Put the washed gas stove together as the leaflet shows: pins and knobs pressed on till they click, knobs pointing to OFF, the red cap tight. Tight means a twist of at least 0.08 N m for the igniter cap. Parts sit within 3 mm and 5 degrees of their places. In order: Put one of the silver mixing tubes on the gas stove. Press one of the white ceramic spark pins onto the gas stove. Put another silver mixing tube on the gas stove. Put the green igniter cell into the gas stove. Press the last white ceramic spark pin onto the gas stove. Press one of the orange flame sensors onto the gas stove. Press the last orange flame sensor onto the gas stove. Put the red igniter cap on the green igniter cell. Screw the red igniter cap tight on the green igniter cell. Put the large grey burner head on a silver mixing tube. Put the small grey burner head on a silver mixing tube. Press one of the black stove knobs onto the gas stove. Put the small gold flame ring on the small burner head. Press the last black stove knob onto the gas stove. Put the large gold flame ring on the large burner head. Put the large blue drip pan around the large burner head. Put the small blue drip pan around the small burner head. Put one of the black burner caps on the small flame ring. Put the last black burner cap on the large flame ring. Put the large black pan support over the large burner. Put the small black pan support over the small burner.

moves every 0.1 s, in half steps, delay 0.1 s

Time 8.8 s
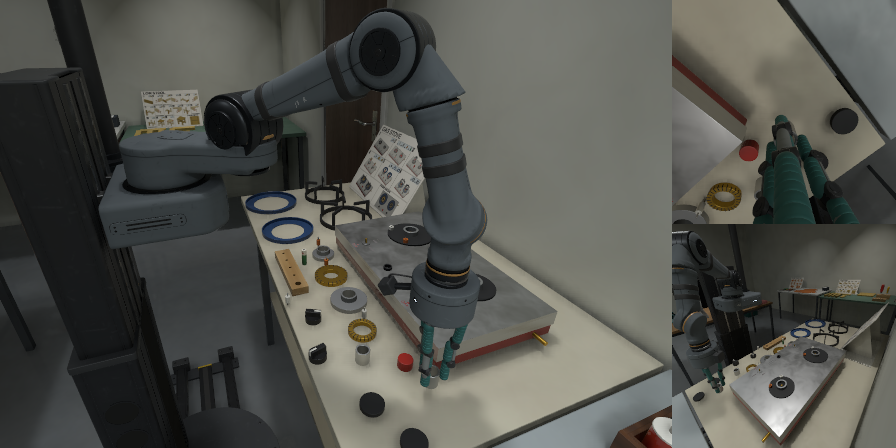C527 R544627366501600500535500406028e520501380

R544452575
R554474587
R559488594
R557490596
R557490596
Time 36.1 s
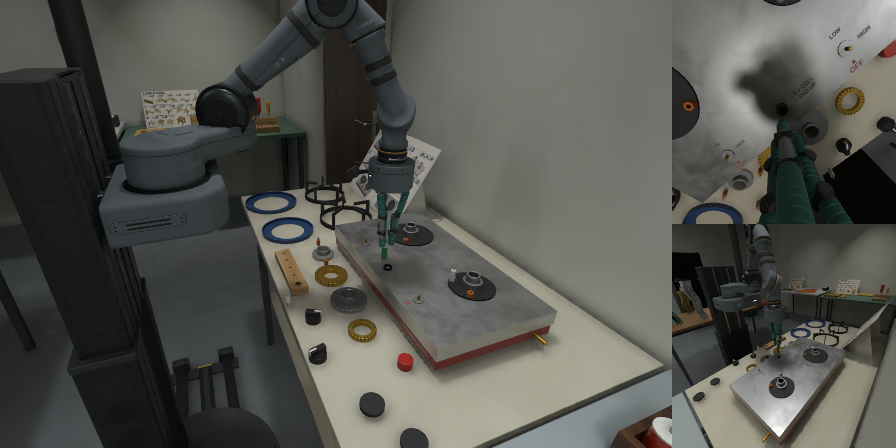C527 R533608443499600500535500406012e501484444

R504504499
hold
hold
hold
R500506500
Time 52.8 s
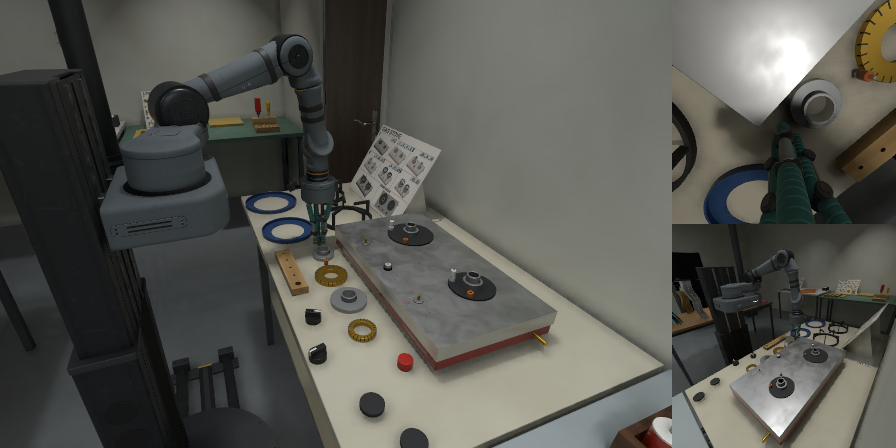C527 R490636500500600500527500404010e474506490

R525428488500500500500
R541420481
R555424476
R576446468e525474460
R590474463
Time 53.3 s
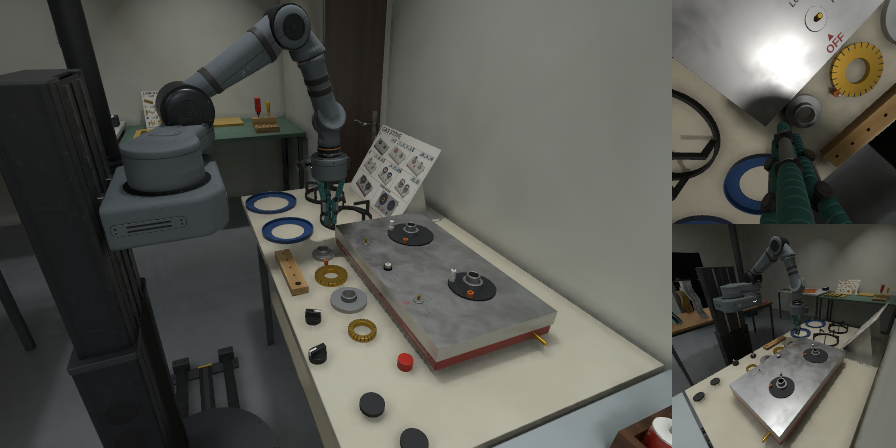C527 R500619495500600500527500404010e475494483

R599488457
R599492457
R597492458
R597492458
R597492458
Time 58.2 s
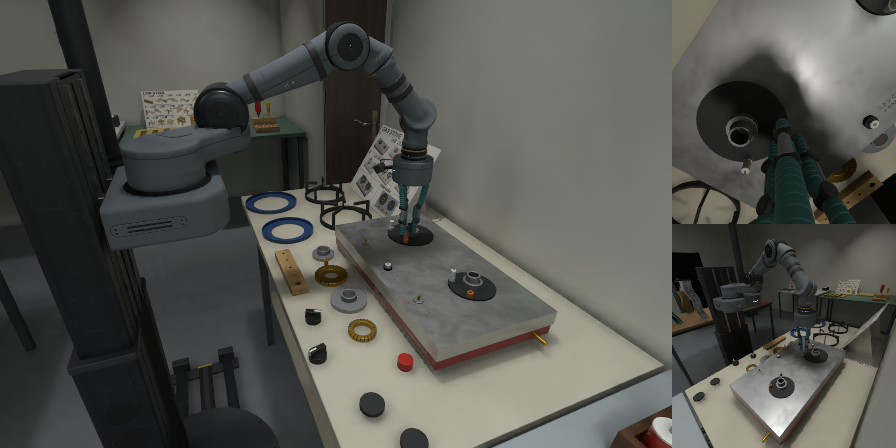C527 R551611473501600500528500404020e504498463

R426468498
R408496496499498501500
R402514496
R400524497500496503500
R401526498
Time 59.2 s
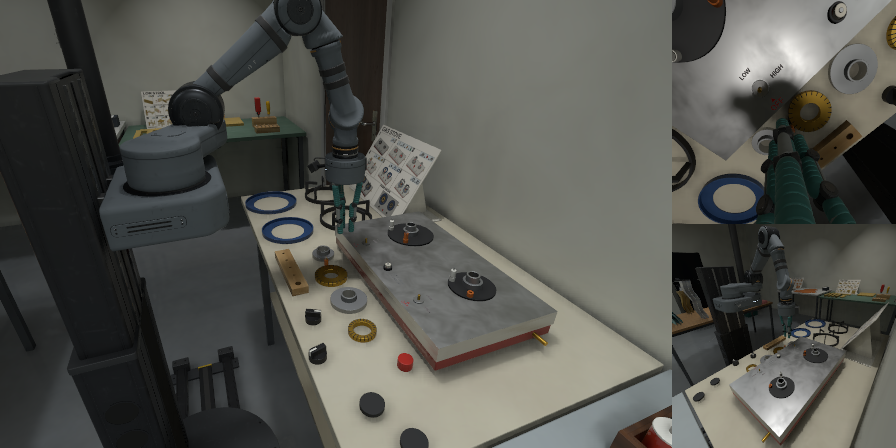C527 R506615472500600500532500405020e482487466

R459568499499496501500e514548514
R476554499e517542511
R487536499
R496518499500498500500
hold
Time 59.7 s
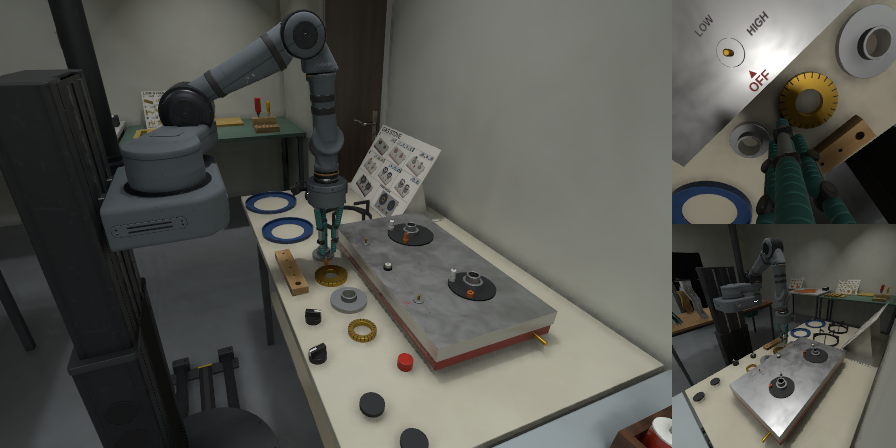C527 R496630471500600500535500406020e484498469

hold
R500516500
R499534501
R499540501
R500534500
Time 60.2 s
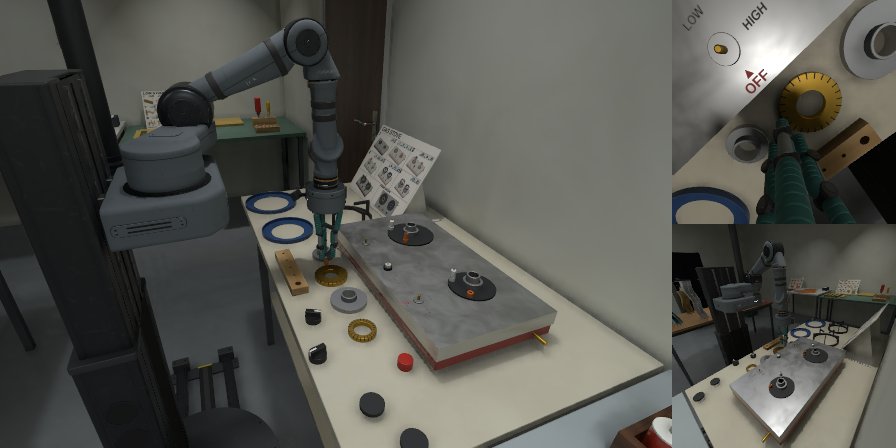C527 R496635471500600500535500407020e486504470

R500520500
R500508500
hold
hold
hold
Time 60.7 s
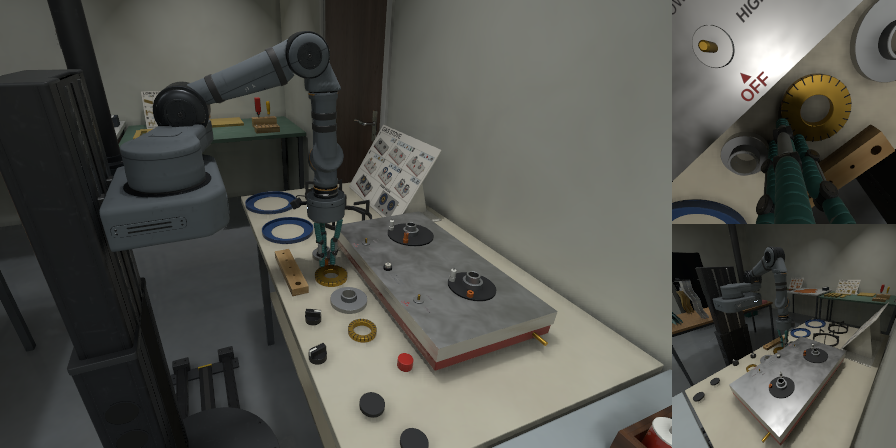C527 R496639471500600500536500407020e486507470

R500500500500500500479
hold
hold
hold
hold
hold
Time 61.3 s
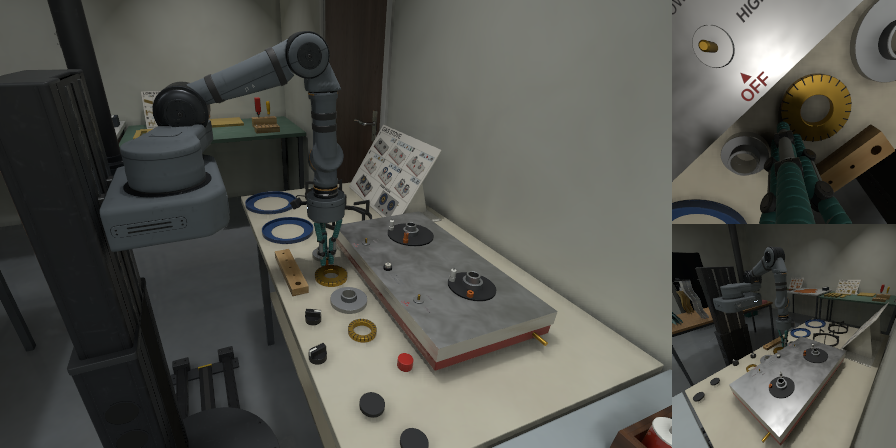C527 R496639471500600500536500407011e486507470

hold
hold
R501484499
R504466496
R515448487
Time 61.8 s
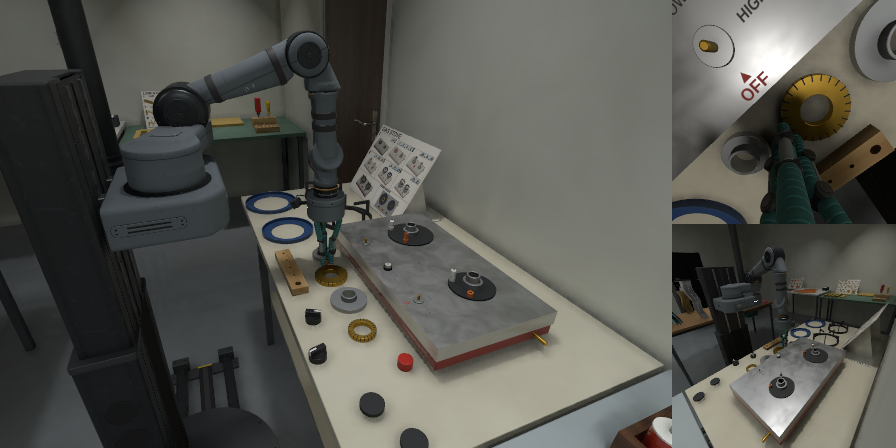C527 R496637471500600500535500407010e486503469

R531438477
R544438470
R551446466
R551458466
R545468469e579458471
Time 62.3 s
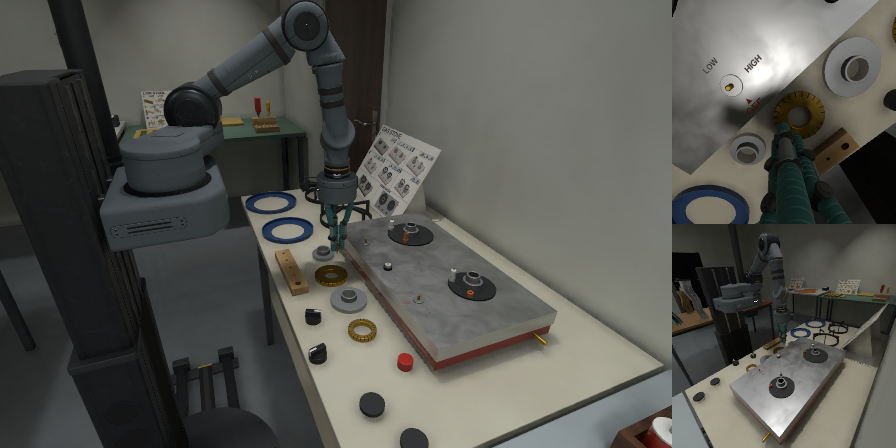C527 R506622464500600500536500407010e487491461

R539478471
R544478464
R549478459
R560478453e580474439
R576480446501500499500e580480427
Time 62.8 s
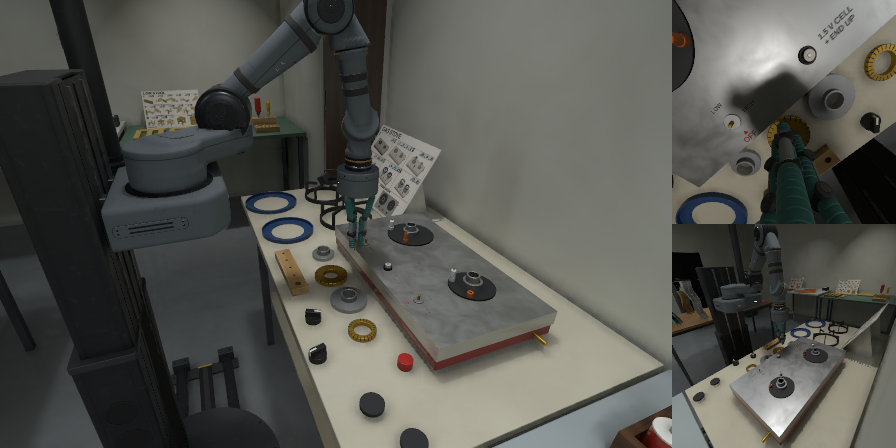C527 R518615456500600500535500406010e501485454

R598482426
R604484414
R590488426
R580492441
R583496444
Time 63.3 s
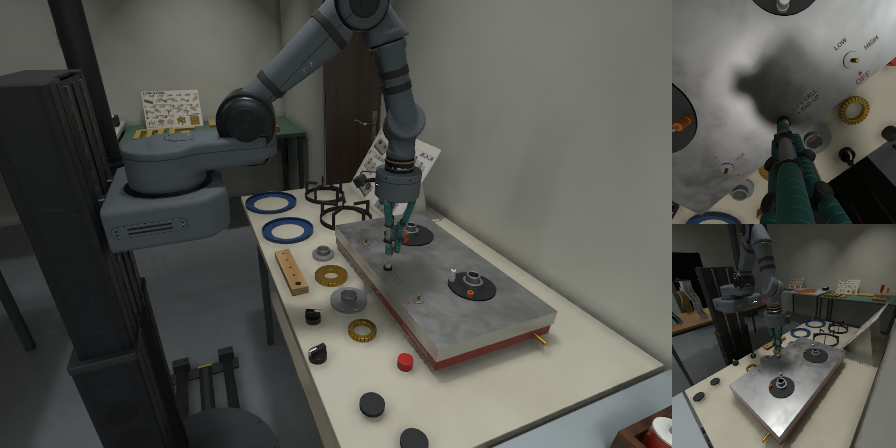C527 R540612439499600501535501406010e514486435

R589498439
R587498434
R584496437
R584496440
R580500444
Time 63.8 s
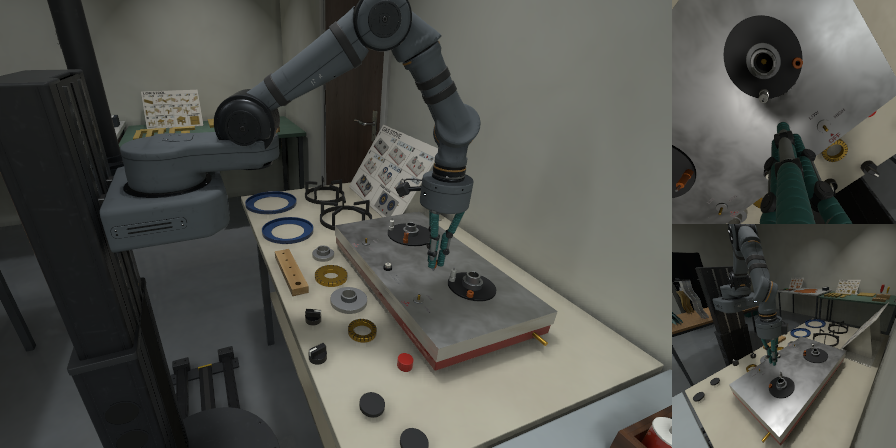C527 R561611424499600500535501406010e522493424

R573506449
R553514463
R530522481
R510522496
R501512501
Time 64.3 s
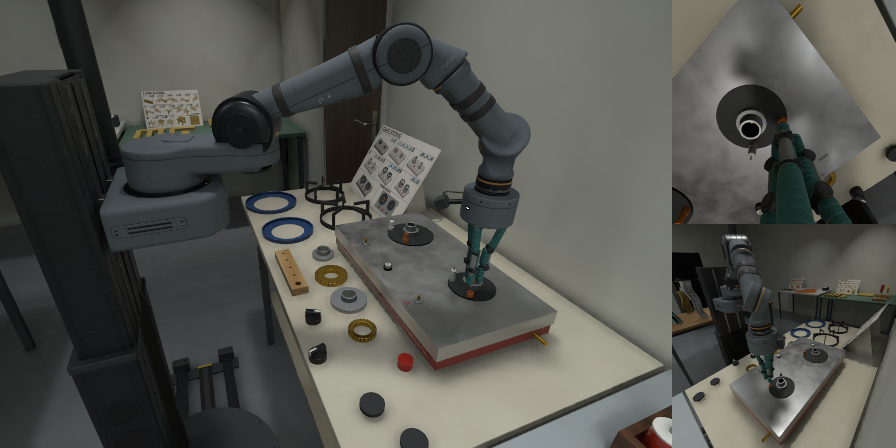C527 R576614413499600500535501406010e529505416

hold
hold
R500500500
R500506500
R500510500
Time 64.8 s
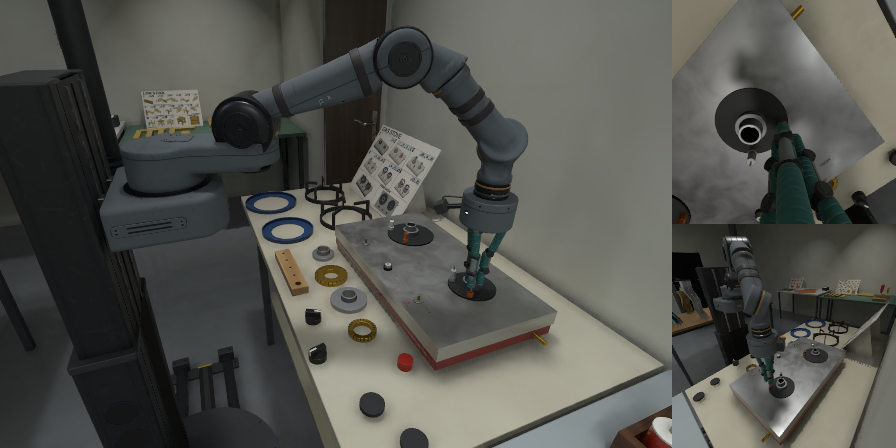C527 R576615413500600500535500406010e530506416

R500510500
R501510499
R499510499
R499512499
R499516499
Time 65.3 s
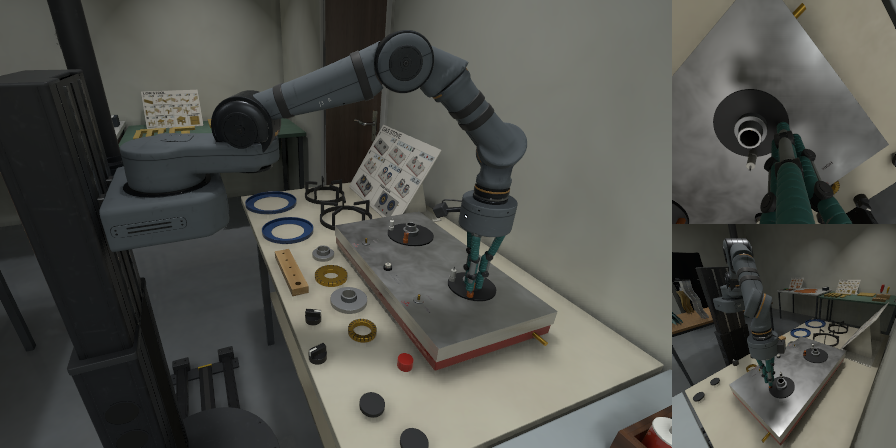C527 R577617413500600500535500406010e530507416

R499518499
R500520497
R500522497
R500520497
hold
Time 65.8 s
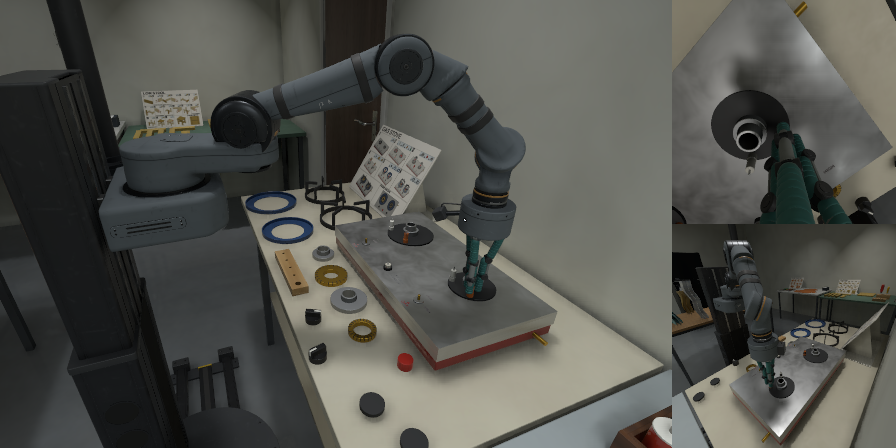C527 R577619413500600500535500406010e531509416

hold
R499506499
R499500499
R499498499
hold
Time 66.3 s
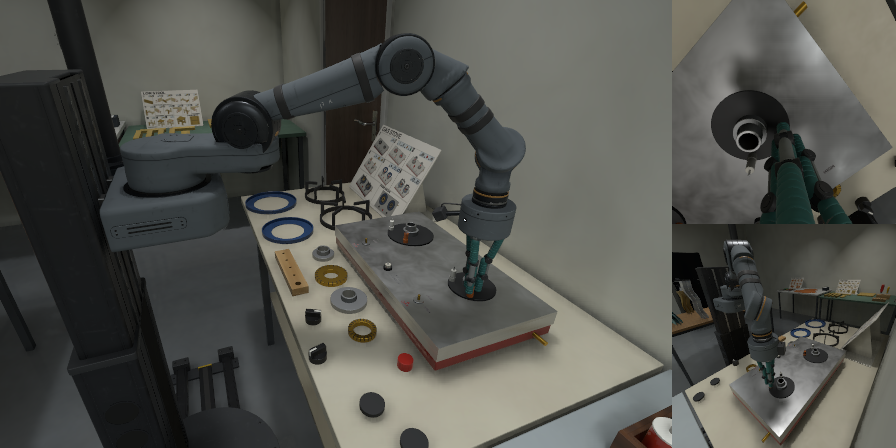C527 R577619413500600500536500407010e530508416

hold
R499498499500500500510
hold
hold
R500500500
hold
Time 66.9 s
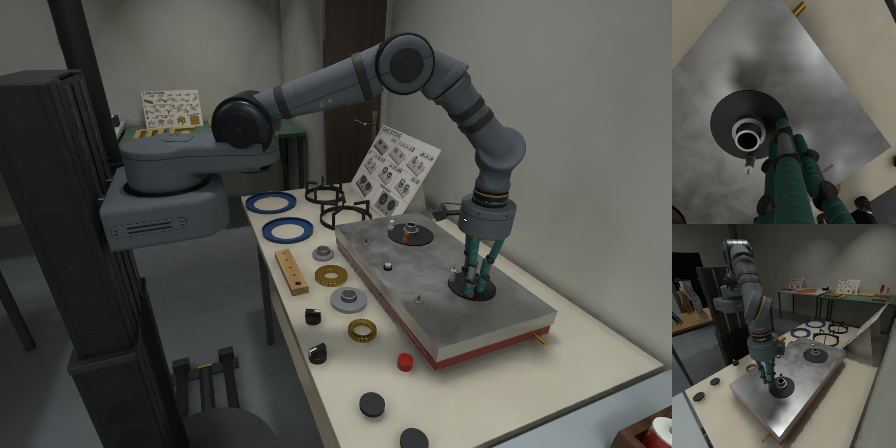C527 R576619413500600500535500406020e530508416

hold
hold
R500484500
R500466500500500500525
R497444497
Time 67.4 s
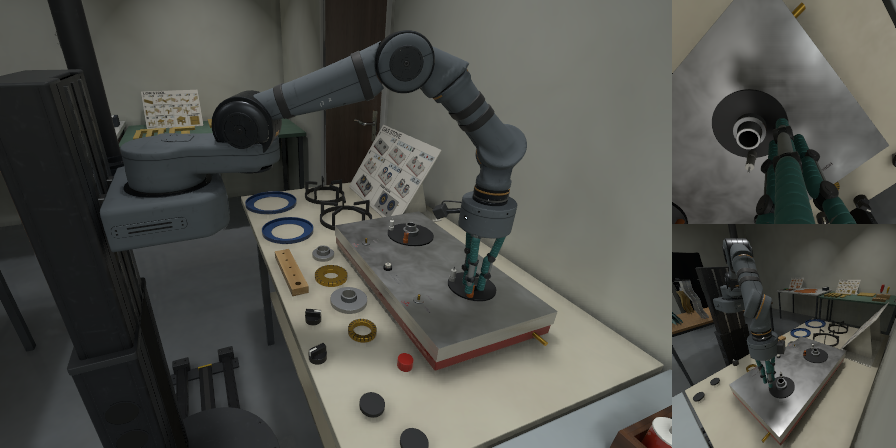C527 R577617413500600500535500406020e530507416

R487430490
R466440472499506501500
R442462454499514501500
R426492444501520501500
R422512440501524501500
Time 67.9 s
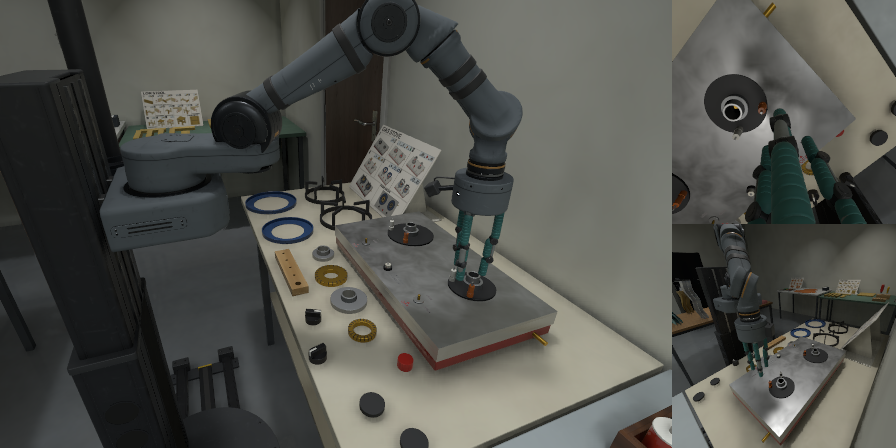C527 R565603404501600500527500404045e521491411

R423526438500528503500
R425528440500528503500
R422530440499528501500
R423534441499528501500
R436540451500528503500
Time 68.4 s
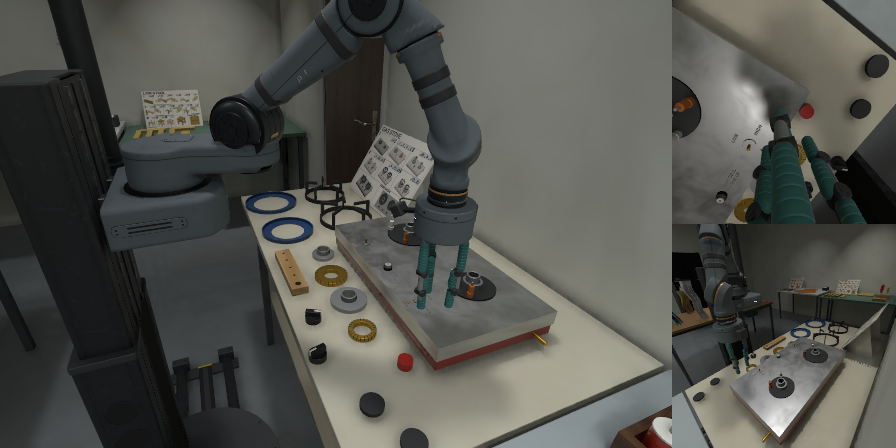C527 R544611389501600500502500400045e515487399

R449546461500526503500
R470544476499522501500
R487534490500516500500
R497518500500508500500
hold
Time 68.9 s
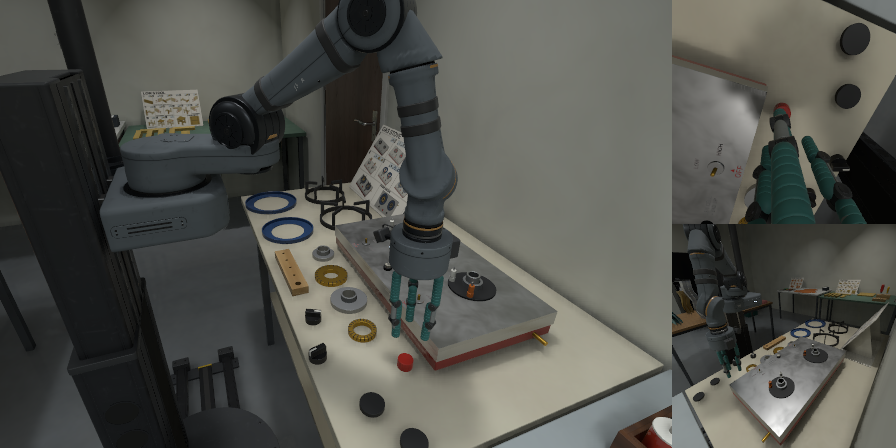C527 R537621383500600501484501401045e517492393

R500500500
hold
hold
R500516500
R500532500
R500548500
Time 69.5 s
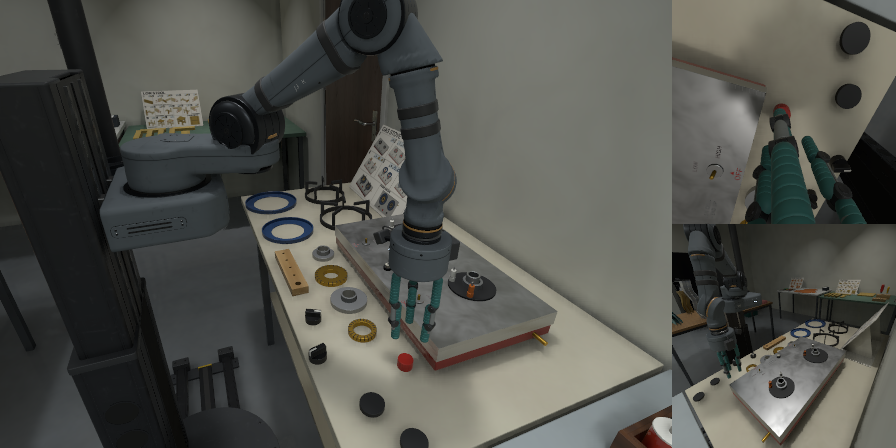C527 R537622383500600500484500401045e517493393

R501556499
R500560500
R500556500
R500546500500500500500
R500534500
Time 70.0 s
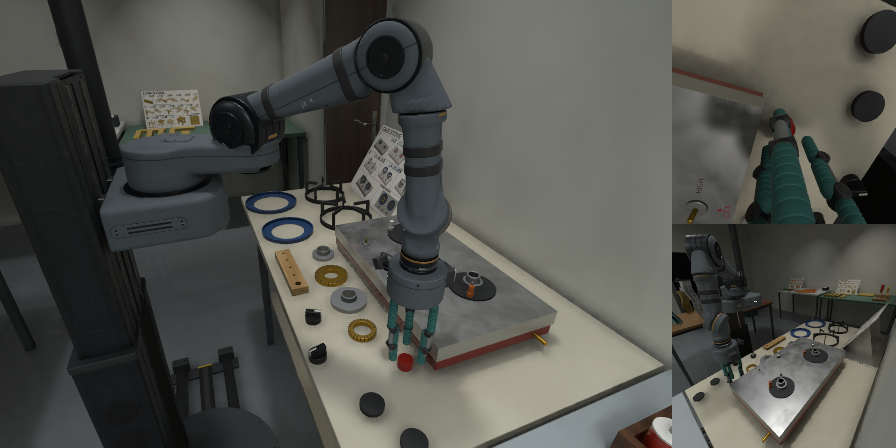C527 R537636383499600501484501401045e523505390

R500520500
hold
hold
hold
hold
R500500500500500500460
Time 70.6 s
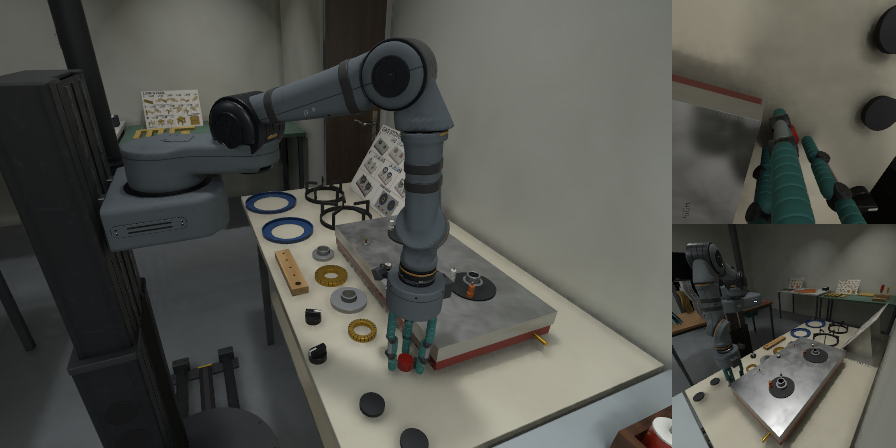C527 R537641383500600501484501401045e525510389

R500500500500500500460
R500500500500500500460
hold
hold
R500500500500500500460
R500500500500500500463
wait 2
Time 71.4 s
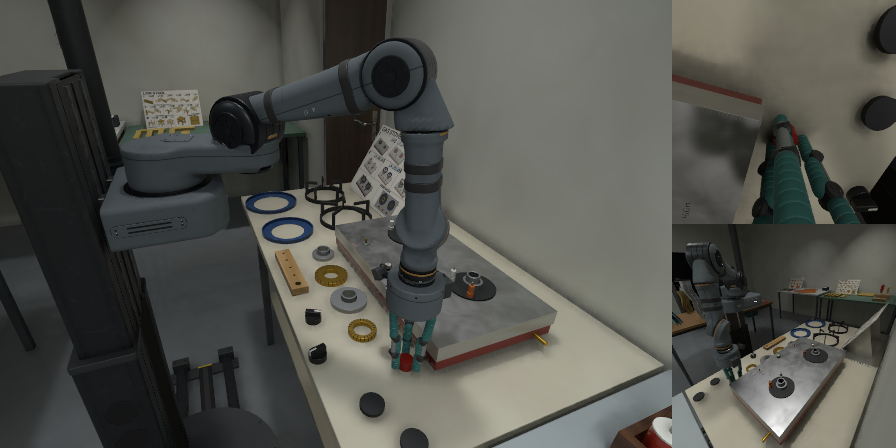C527 R537641383500600501484501401030e525510389

hold
hold
hold
R500492500
R500482500
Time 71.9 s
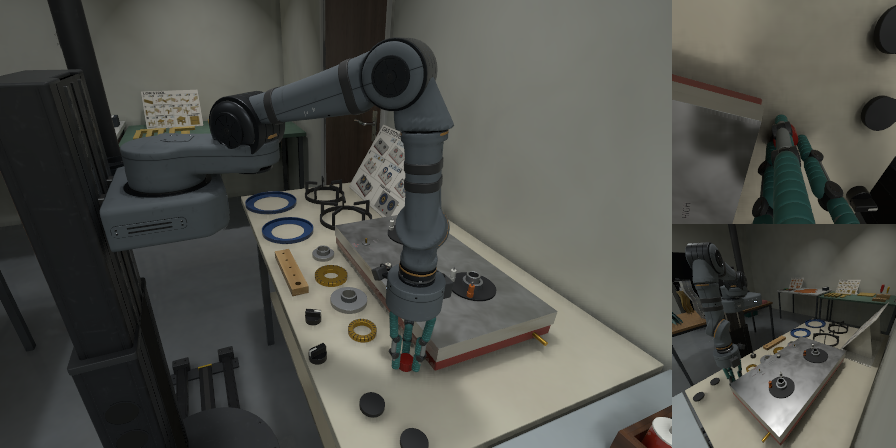C527 R537641383500600501484500401029e525509389

R500470500
R500460500
R499450501
R499442504500498500500
R500438511500486500500
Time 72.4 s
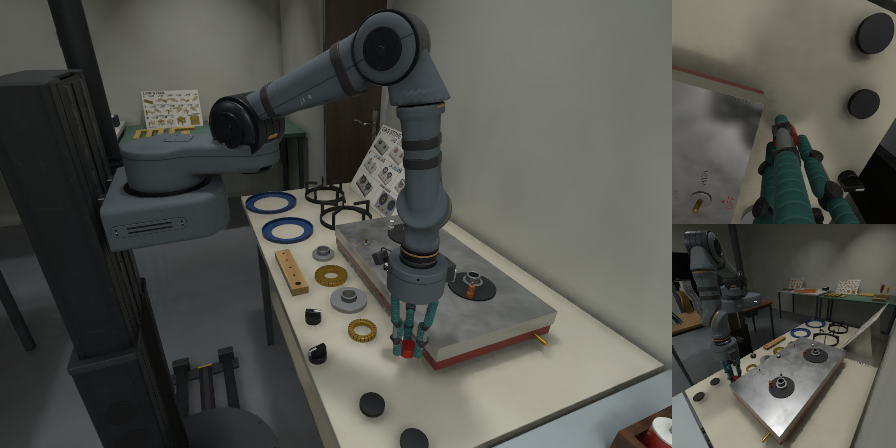C527 R537631383500600500484500401029e522502390

R499440521499470501500
R499456541499450501500
R498476559499436501500
R496488569501424501500
R498492571501416501500
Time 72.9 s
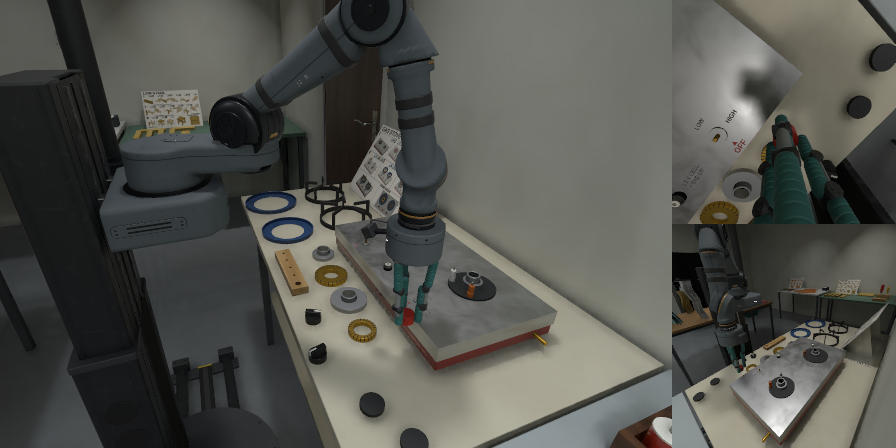C527 R537619395500600500533500406029e517489402

R498494571500410500500
R499494569500408500500
R496496572501406501500
R496496569501406501500
R498494568500408500500
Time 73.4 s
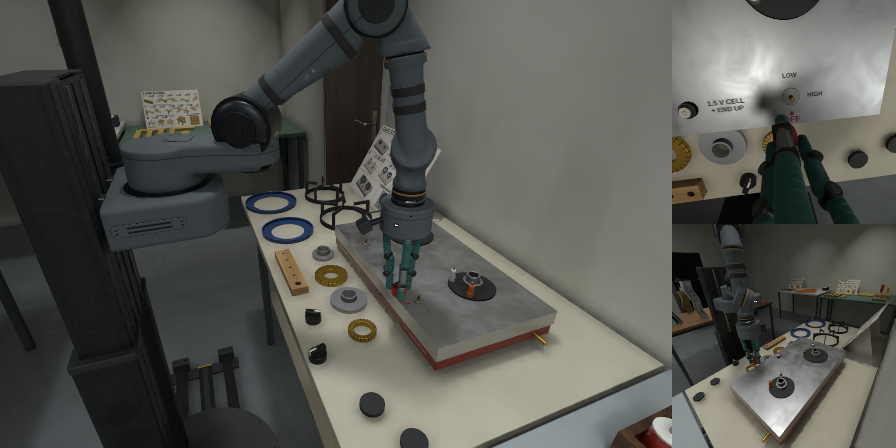C527 R536617412500600500590500456029e518487413

R498492568500412500500
R496494572500416500500
R496496569501424501500
R496496566501434501500
R498496562503446500500
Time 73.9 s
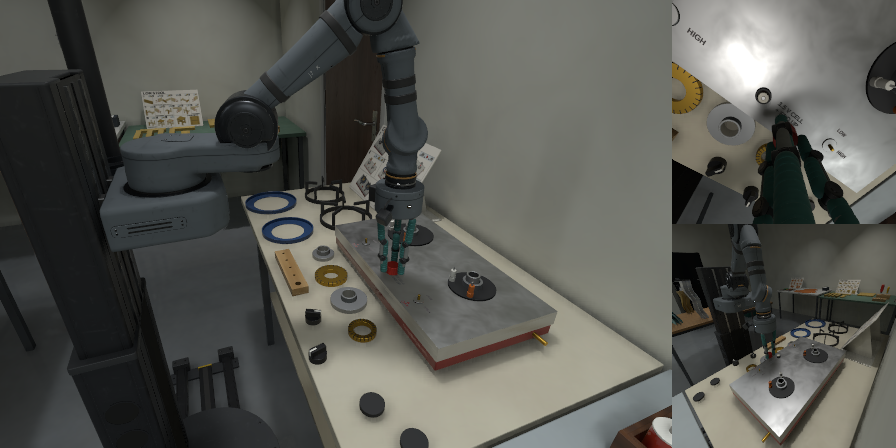C527 R535616432499600500593501537029e516486430

R498498554501468499500
R497500542500488500500
R499506527
R500510514
hold
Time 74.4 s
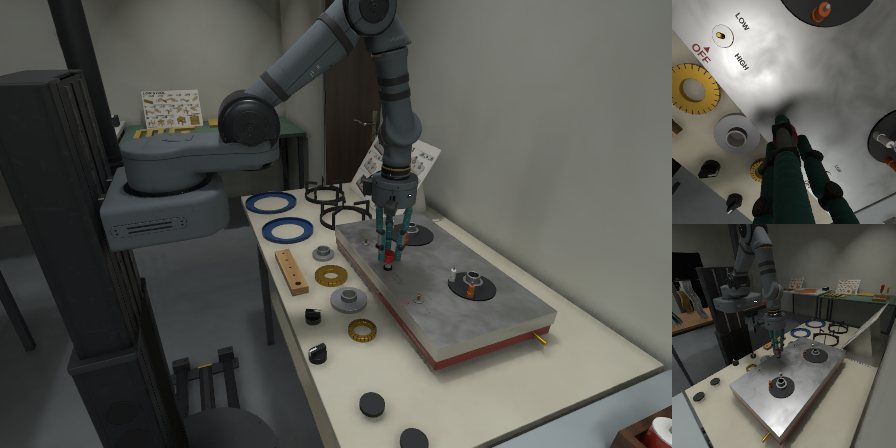C527 R535617442500600500586501551029e516487437

R500502500
hold
hold
hold
R501504499
R500506497
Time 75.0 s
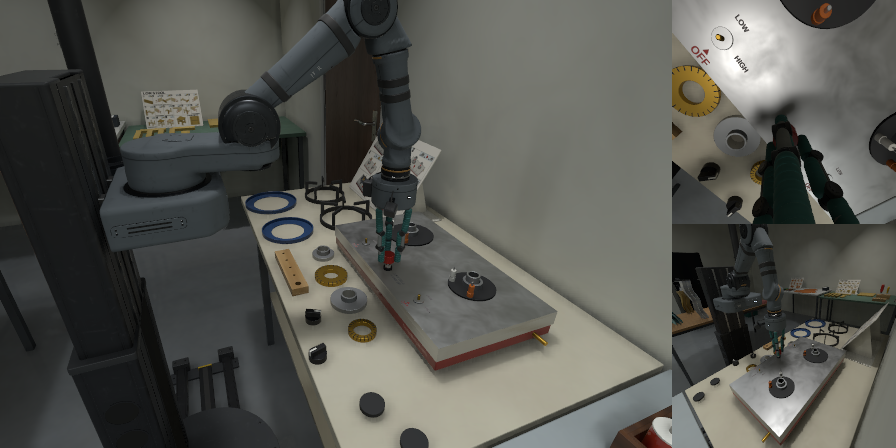C527 R535617442500600500586500550029e516488437

R500510497
R500514500
R500516500
R500514500
R500512500
